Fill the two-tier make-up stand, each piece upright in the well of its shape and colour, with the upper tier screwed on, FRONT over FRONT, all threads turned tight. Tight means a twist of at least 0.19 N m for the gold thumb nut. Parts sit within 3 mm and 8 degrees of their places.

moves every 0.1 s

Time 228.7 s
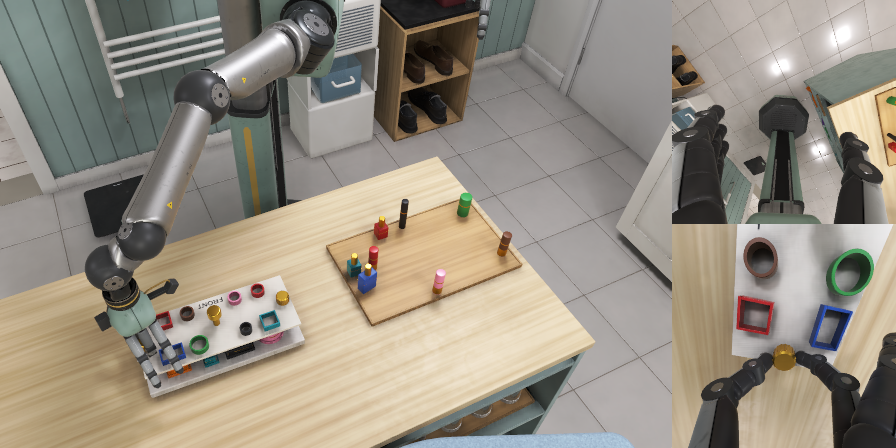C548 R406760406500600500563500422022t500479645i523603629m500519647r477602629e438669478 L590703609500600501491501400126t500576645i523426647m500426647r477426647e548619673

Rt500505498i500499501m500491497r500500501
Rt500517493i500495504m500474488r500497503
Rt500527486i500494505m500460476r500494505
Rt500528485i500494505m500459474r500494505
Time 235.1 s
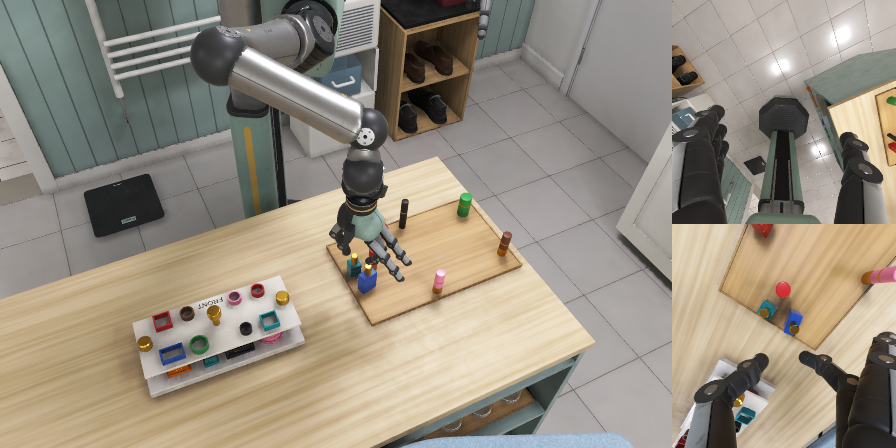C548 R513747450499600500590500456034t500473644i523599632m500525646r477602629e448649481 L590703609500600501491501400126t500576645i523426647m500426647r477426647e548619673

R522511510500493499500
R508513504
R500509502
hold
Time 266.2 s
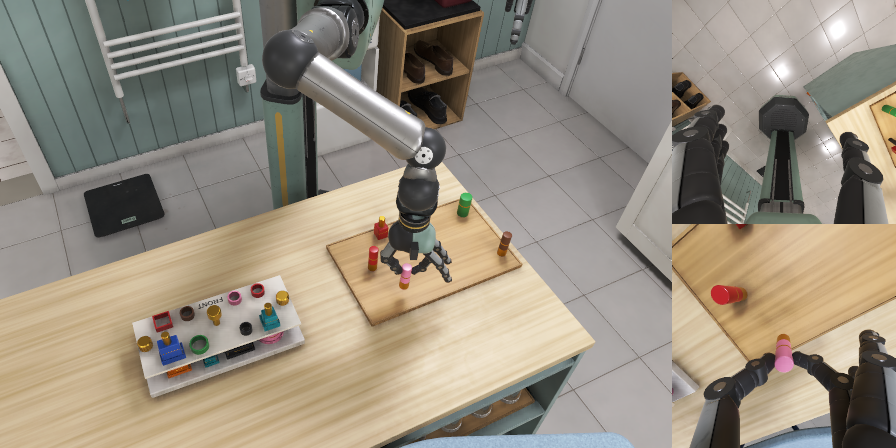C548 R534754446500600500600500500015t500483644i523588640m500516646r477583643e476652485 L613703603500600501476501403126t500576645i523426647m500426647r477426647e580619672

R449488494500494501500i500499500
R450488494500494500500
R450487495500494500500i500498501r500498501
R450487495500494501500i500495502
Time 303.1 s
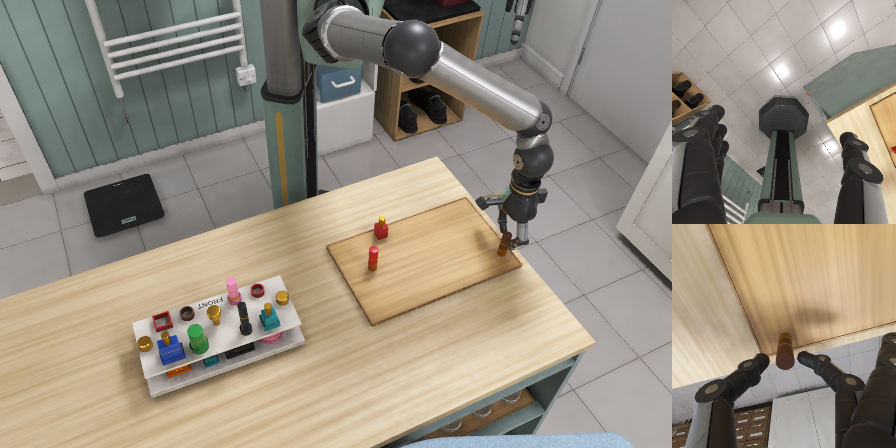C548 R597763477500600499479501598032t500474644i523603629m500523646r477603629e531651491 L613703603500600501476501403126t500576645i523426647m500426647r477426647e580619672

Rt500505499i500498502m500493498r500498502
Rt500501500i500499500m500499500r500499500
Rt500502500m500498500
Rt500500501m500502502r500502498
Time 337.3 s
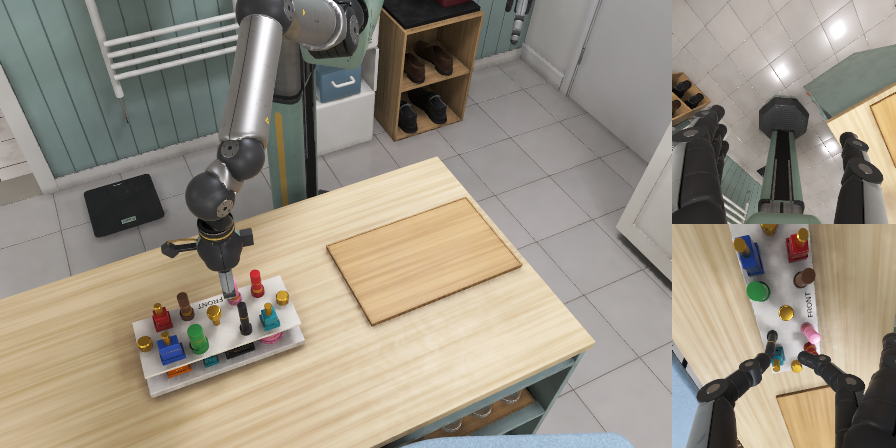C548 R449730419497600502473497596030t500475645i523603629m500524646r477602629e468637497 L613703603500600501476501403126t500576645i523426647m500426647r477426647e580619672

hold
hold
hold
hold
hold
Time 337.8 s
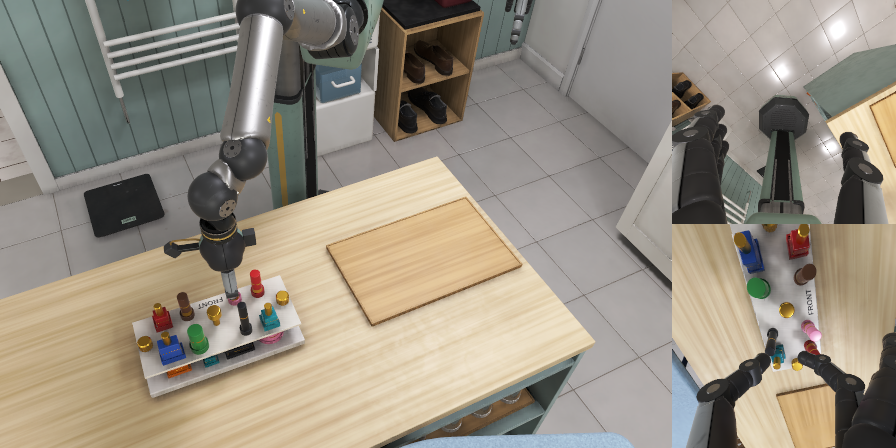C548 R450730419498600503473497596030t500475645i523603629m500524646r477602629e468637497 L613703603500600501476501403126t500576645i523426647m500426647r477426647e580619672

R500499501
R499499500
hold
hold
hold
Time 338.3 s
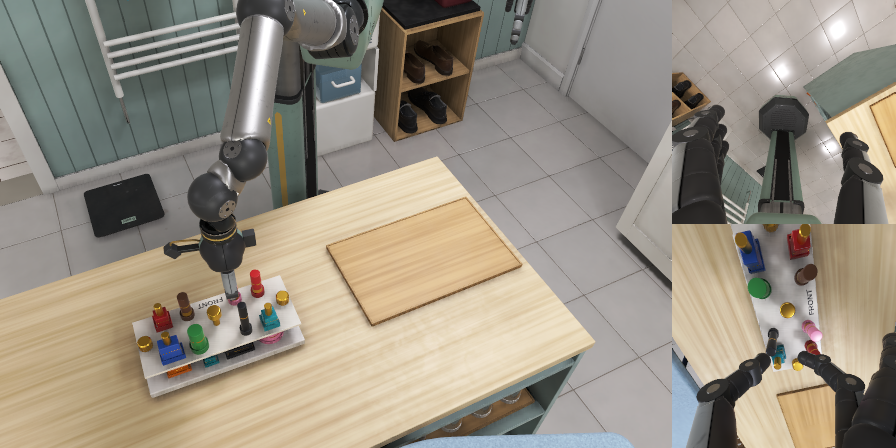C548 R450730419498600503473497596030t500475645i523603629m500524646r477602629e468637497 L613703603500600501476501403126t500576645i523426647m500426647r477426647e580619672

R497487511t500496500m500504500
R495475521t500492500m500507500
R493467528t500489500m500510500
R493464531t500488500m500511500
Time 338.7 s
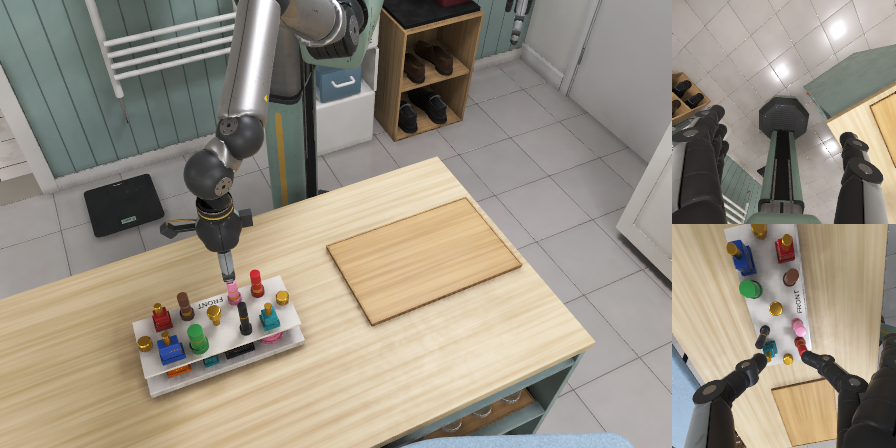C548 R448721426498600502473497596042t500470645i523603629m500529646r477602629e466629504 L613703603500600501476501403126t500576645i523426647m500426647r477426647e580619672

R493467528
R494473523
R496484513
hold
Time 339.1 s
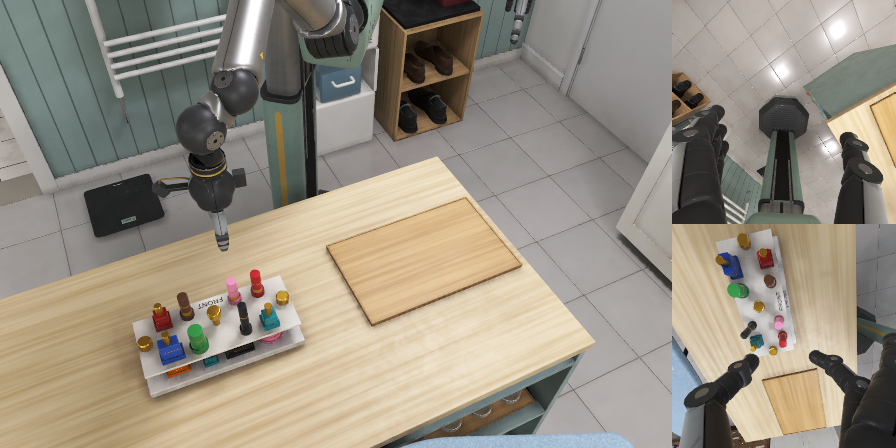C548 R446709436498600502473498596057t500462645i523603629m500537646r477602629e466621514 L613703603500600501476501403126t500576645i523426647m500426647r477426647e580619672

hold
hold
hold
hold
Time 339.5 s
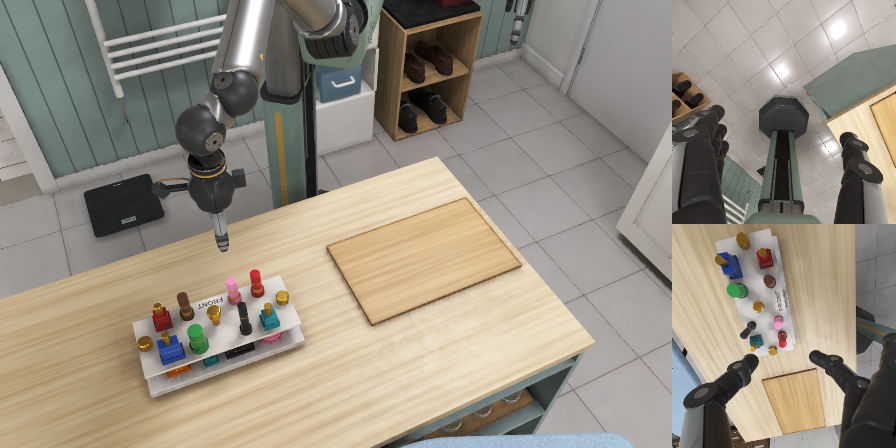C548 R446710435498600503473497596058t500461645i523603629m500537646r477602629e466621514 L613703603500600501476501403126t500576645i523426647m500426647r477426647e580619672

hold
hold
hold
hold
R499499502
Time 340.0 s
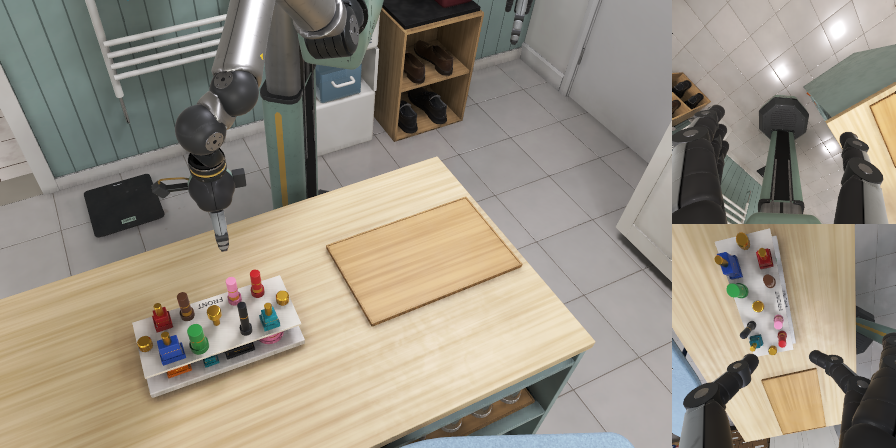C548 R446710435498600503473497596058t500461645i523603629m500537646r477602629e466621514 L613703603500600501476501403126t500576645i523426647m500426647r477426647e580619672

hold
hold
hold
hold
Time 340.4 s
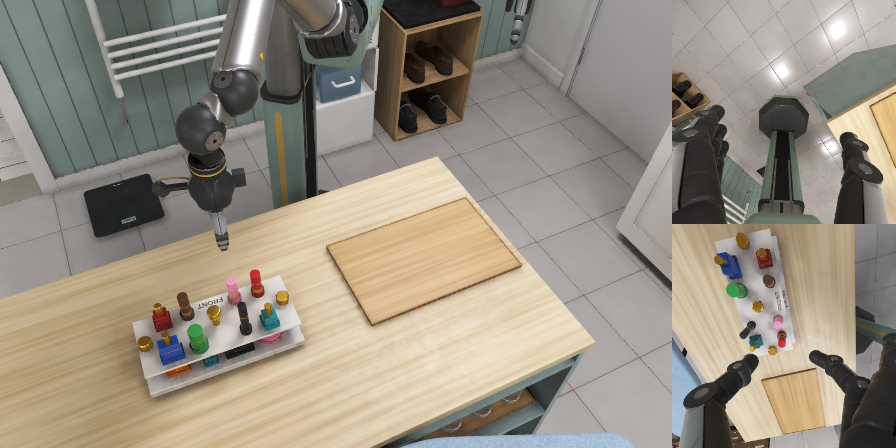C548 R446710436498600503473497596058t500461645i523603629m500537646r477602629e466621514 L613703603500600501476501403126t500576645i523426647m500426647r477426647e580619672

done
